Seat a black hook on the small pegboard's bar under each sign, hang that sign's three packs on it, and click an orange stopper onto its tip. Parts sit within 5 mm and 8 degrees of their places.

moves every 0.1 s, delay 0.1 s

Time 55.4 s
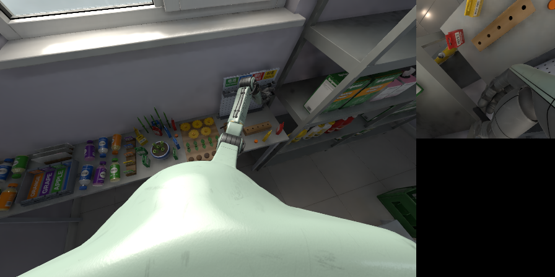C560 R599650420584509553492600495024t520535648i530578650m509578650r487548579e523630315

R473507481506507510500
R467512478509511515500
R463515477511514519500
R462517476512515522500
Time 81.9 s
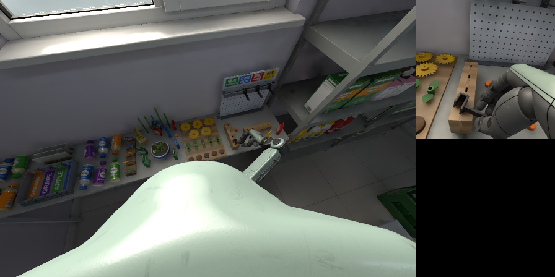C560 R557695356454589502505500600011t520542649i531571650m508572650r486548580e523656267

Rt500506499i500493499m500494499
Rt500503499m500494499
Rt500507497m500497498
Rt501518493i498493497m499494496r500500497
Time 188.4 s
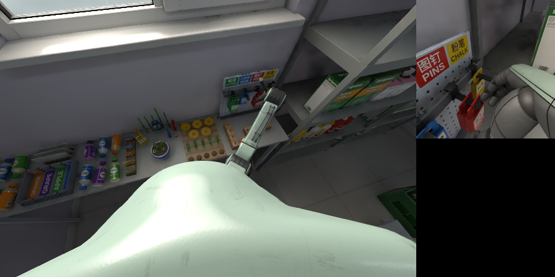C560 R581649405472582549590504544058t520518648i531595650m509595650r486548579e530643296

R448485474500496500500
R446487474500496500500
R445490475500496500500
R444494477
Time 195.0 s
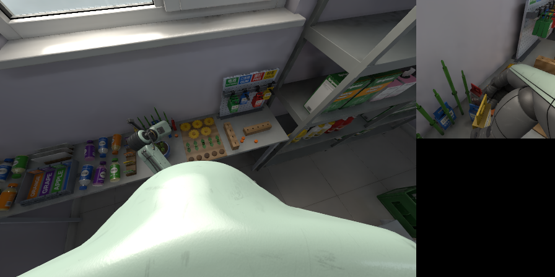C560 R431668364457582539578511562047t520522649i531588650m508588650r486549573e483659262

R557479498498505500500t500502500r500500503
R557482499499505499500
R557484499499505499500r500500502
R558485498499506498500
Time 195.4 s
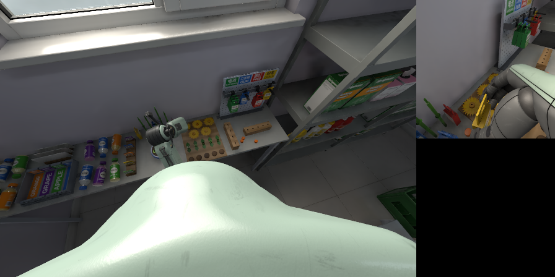C560 R455659363459582540582513556048t519521649i531588650m508588650r486549576e490660259

R559487497499506498500
R558488498499505498500r500500501
R556491501499505497500t500502500
R555494506499504497500
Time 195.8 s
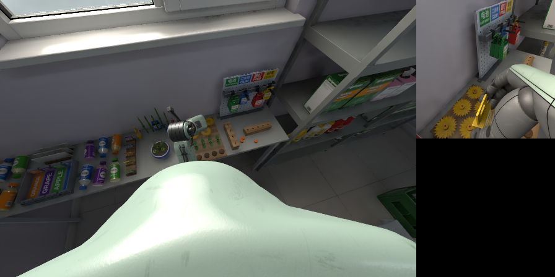C560 R478653362463583541585513551048t519521649i531588650m508588650r486549577e495661258

R554499513499503497500
R553503519
R552506524500502497500t500502499
R553508527500502497500
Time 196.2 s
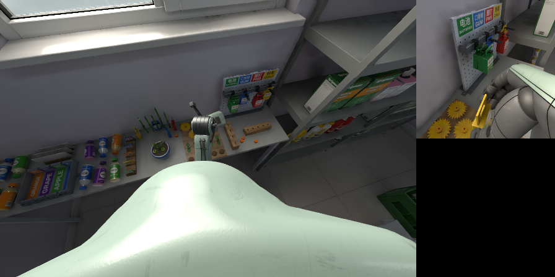C560 R505653368468585541588511547048t519521649i531588650m508588650r486549578e498660261

R554508525500502497500
R556508522
R557507518501502498500t500504500
R558507514501502498500r500500499
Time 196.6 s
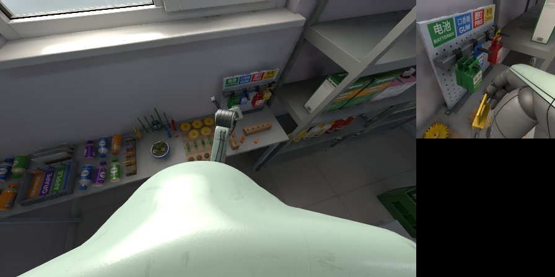C560 R529656378470586541588508546048t519521649i531588650m508588650r486549578e504659269

R559506512501503498500t500505499i500498499m500498499r500500498
R559505512502503498500t500504499r500500497
R558504515502503498500t500503500r500500498
R557503518502504498500t500505500i500498500
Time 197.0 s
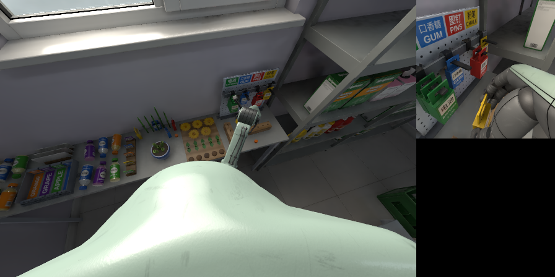C560 R555659383473586543590506543047t519522648i531588650m508588650r486549575e512656275

R554502523503505499500t501509499i500496500m500496499r500501498
R552501528503505499500r500500497
R551499531503506498500t501507499r500501497
R551497532503506498500t500505500i500497500m500497500r500501497
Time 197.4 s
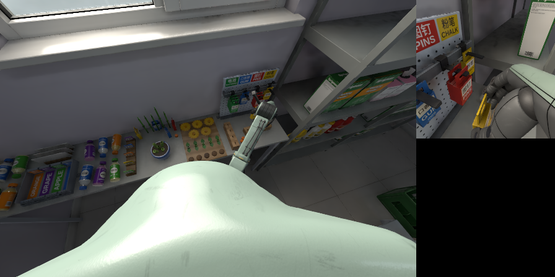C560 R579659394477585548592504538046t519523649i531588650m508588650r486549573e523651284

R551495533504506499500t500504500i500498500m500498500r500501499
R549494531504507499500t500503500r500500501
R540495524503506499500i499499499r500499503
R528496517502504498500t501502499m500499499r500499503
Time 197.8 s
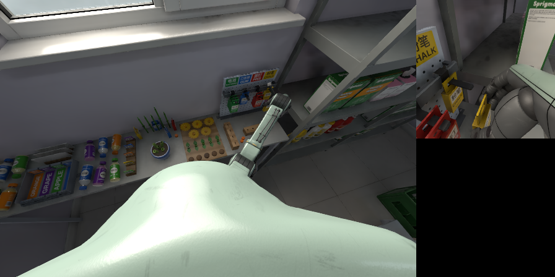C560 R601657407482583553595502530047t519522649i531588650m508588650r486550572e535640296

R514497509r500499503
R503499504501501499500i500499500r500499503
R499500501501501500500t500505500i500498500m500498500
Rt500509499i500496500m500496499r500500499
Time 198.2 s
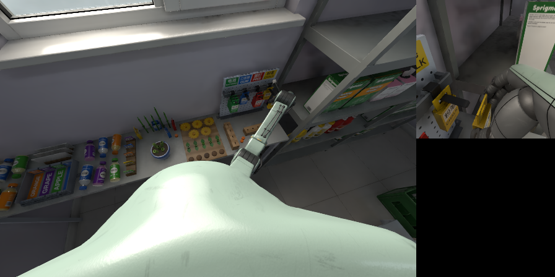C560 R607657410484582555596500528048t520522648i530588650m508588650r486549576e539636300

Rt501513499i500494500m500494499r500500497
R499500502t501510499m500495499r500500497
R498500504t501508499i500496499m500496499r500501497
R497500507t500505499i500497499m500497499r500501497
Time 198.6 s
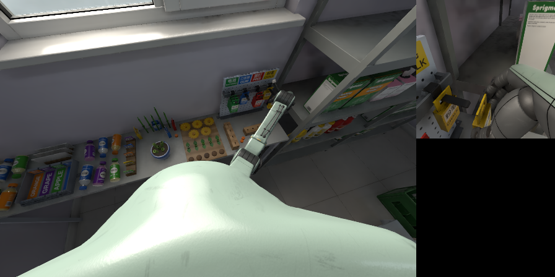C560 R606657411484582555596500528046t520523649i531588650m509588650r486549573e539636300

R497499510500499500500t500504499m500498499
R496499514t500503500i500498500m500498500r500501500
R496499516i499499500m500499500r500500502
R495500518t501503500r500500503
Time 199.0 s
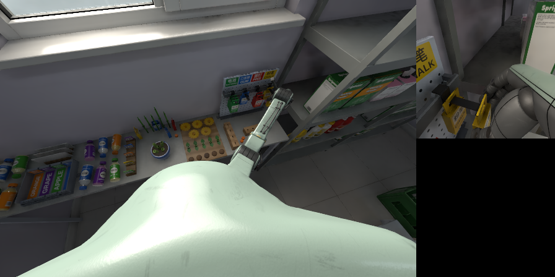C560 R605657416483582555596500529047t519522649i531588650m509588650r486550571e539634303

R495499518500500500500r500499503
R496500513t500502500i500499500r500499503
R498499509
R499500504r500500502
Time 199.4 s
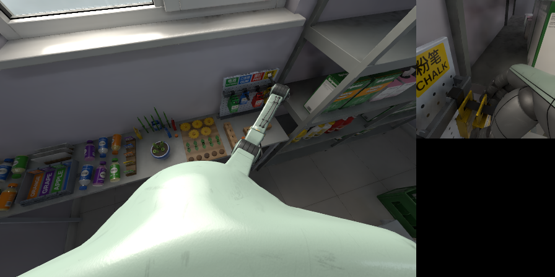C560 R603657422483582555596501529048t520521649i530588650m509588650r486549575e539629308

Rr500500502
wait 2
Rt500501500m500499500
Rt500500499i499500500m500499500r500500499
Rt500499500i500501500m500501500
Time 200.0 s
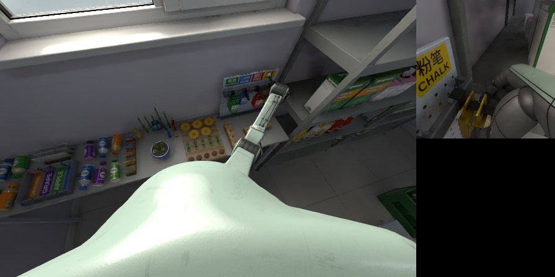C560 R603657423483582555596500529048t519521649i531588650m509588650r486549577e539629308

hold
Rt500499500i500502500m500502500
Rt500499500i500502500m500502500
Rt500496500i500506500m500506500r500500501
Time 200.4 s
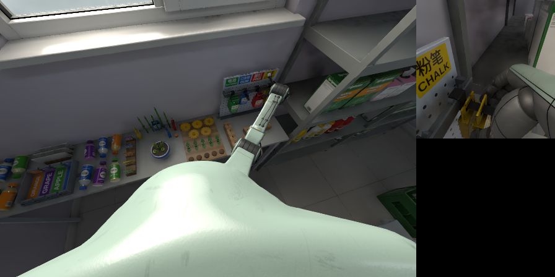C560 R603657423483582555596500529050t519520649i530589650m509589650r486549576e539629308

Rt500497500r500500502
Rt500498500r500500503
Ri500501500
R500498499
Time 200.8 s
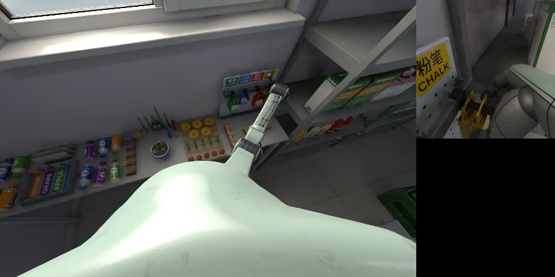C560 R603657423483582555596500529059t519517649i530595650m509595650r486549578e539629308

R501496497t500501500
R502492494
R503486491
R503480488
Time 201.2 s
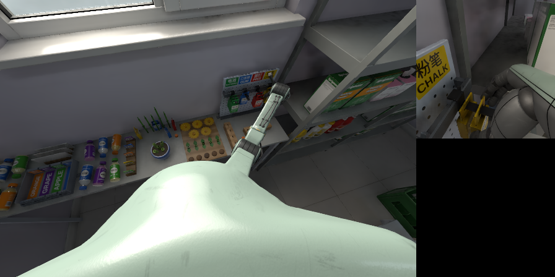C560 R603655422483582555596500528059t519517649i530595650m509595650r486549579e539629308

R503476487
R503476490
R502479495
R501485498
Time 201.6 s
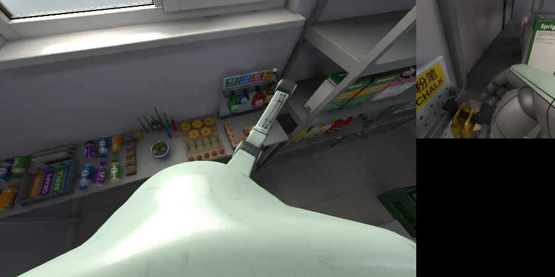C560 R605645417483582555596500528058t519518649i530595650m509595650r486549579e541630306

hold
hold
hold
hold
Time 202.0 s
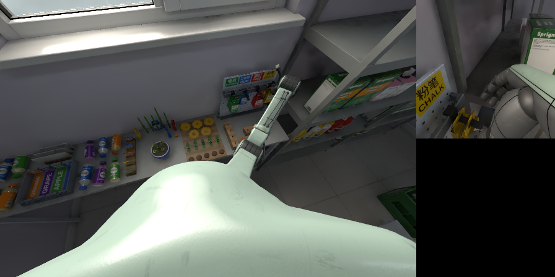C560 R605641416483582555596500529058t519518649i530595650m509595650r486549579e541629307

Rt500499500i500501500m499499499
Rt500493501i498509501m498487494
Rt500482501i494520501m498469476
Rt501476500i493521500m499462455
Rt501477498i493517498m501474450
Ri494511497m501489467
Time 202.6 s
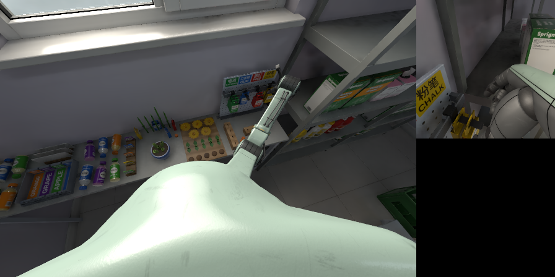C560 R605641416483582555596500529069t519501650i525614651m506563624r486549579e541629307

Rm501499487
Rm500499495
Ri500501500
R496499499500499499500t499508501i500496501
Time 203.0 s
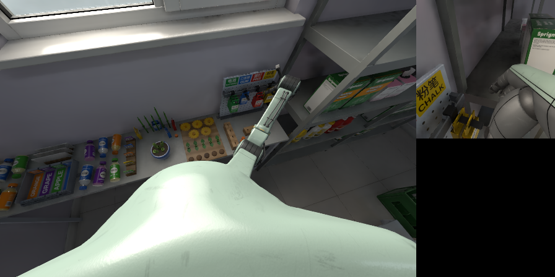C560 R605641416483582555596500529083t520487648i519625648m508553591r486549579e541629307

R489499497499498497500t500511501i500493501
R476500492498495494500t500513501i500491501
R461500487497491491500t500511500i500490500
R449500484496489488500t500511500i500490500
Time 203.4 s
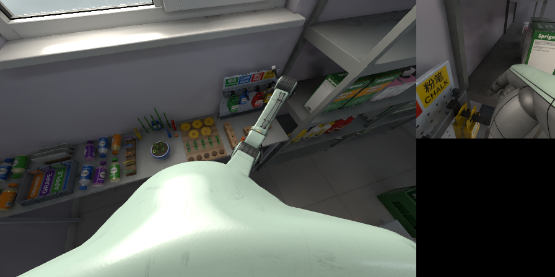C560 R600641414485583553595496532068t520498649i519617650m507552589r486549579e538632305

R442500481495488486500t500511500i500490500
R439500480494487486500t500511500i500490500
R439500480494486486500t500505500i500489500
R439501480495486486500t500503500i500494500
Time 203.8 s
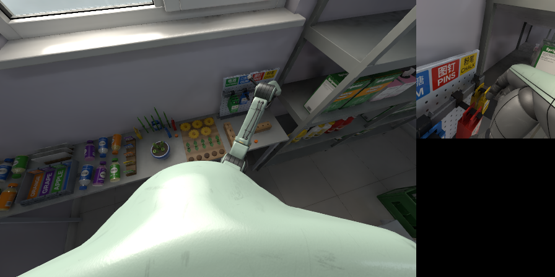C560 R577641406494589545585481549047t520512649i520604650m507552589r486549579e524644297

R438501480495486486500t500498500i500499500
R438501480494486485500t500508500i501492500m501500499r500500499
R439501480494487485500t499500500i500498500m500501500r500499500
R439501480494487486500t500501500i500498500
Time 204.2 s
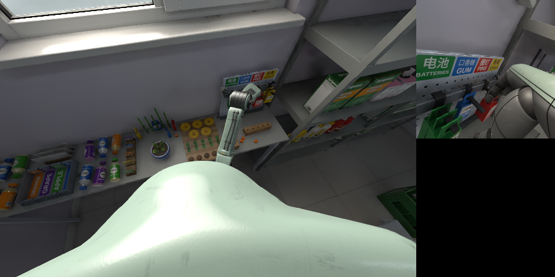C560 R550642397507592538567467566041t520515649i520597650m508552589r486549579e510652286

R438502480494486486500t500499500i499502500m500500501r500500501
R439505481494486486500
R439508483494486486500
R439512485495486486500
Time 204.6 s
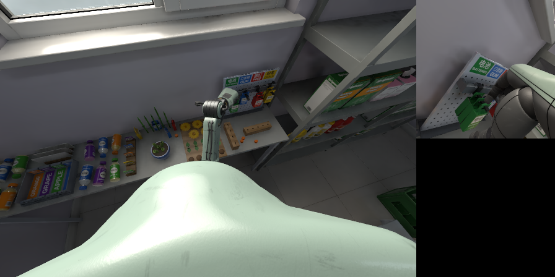C560 R524643388521592533545461580039t519516649i519595650m508552590r486548580e500657276

R439516487495487485500
R439519489494487485500
R440522491494486486500
R441525492495486486500
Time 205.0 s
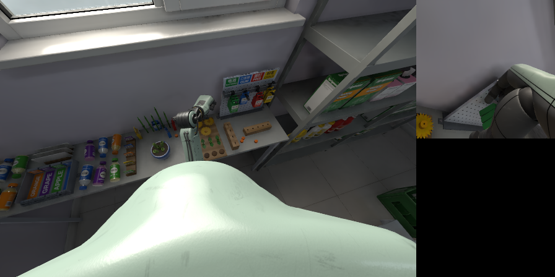C560 R498649382536588532518460590039t519516649i519595650m508552590r486549580e493659267

R441526492495487486500
R441525492494487486500
R441526492494486486500
R441526492495486486500
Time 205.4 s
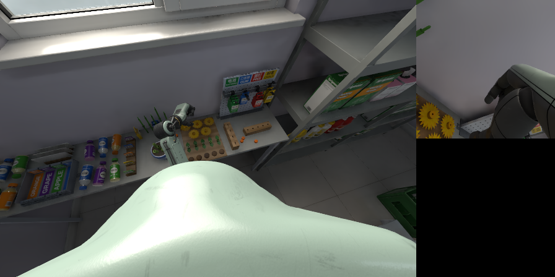C560 R473660378549581533492467594039t519516649i519595650m508552590r486549580e489660263

R441526492495487486500
R442525491494487487500
R442525491494487487500
R442526491495486486500
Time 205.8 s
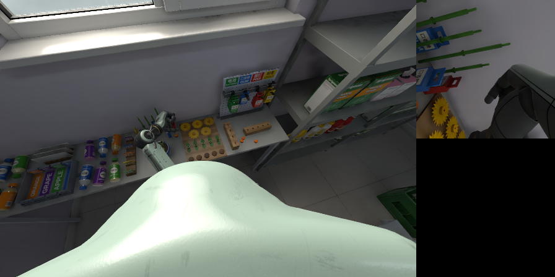C560 R447670375559571538467479592039t519516649i519595650m508552590r486549580e481658265

R442526492495486486500
R449522493495488488500
R461517494496491491500
R476511496497494495500
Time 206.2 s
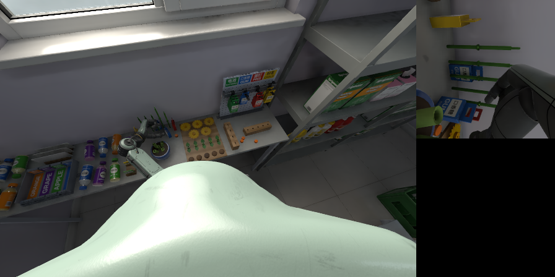C560 R423681372566561545447495585039t519516649i519595650m508552590r486549580e470655268

hold
R499500500
hold
hold
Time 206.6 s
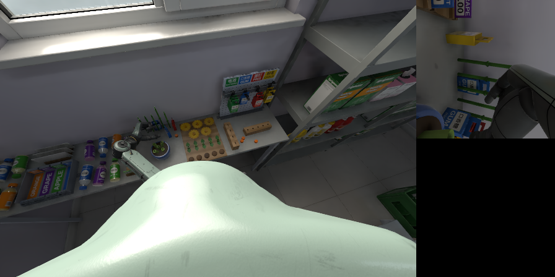C560 R417684371566558547442500582039t519516649i519595650m508552590r486549580e467654269

R503502502
R506505505
R511509508
R515513511
